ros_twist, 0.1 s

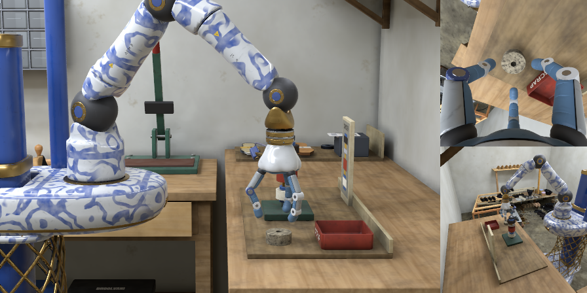R 487 -213 82, 0 0 -100, 100 4 0, 70, tips 0 -43 147, 37 21 146, -37 21 146. Base. Camera 338 -1628 457, 2 99 -16, 100 -2 0

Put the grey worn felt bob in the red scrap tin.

twist: {linear: {x: 0.000, y: 0.000, z: 0.000}, angular: {x: 0.00, y: 0.00, z: 0.00}}
gripper: {position: 0.070}
thumb: {thumb_x: 0.000, thumb_y: 0.000, thumb_z: 0.000}
index: {index_x: 0.000, index_y: 0.000, index_z: 0.000}
middle: {middle_x: 0.000, middle_y: 0.000, middle_z: 0.000}
cmd_vel: {linear: {x: 0.000, y: 0.000}, angular: {z: 0.00}}
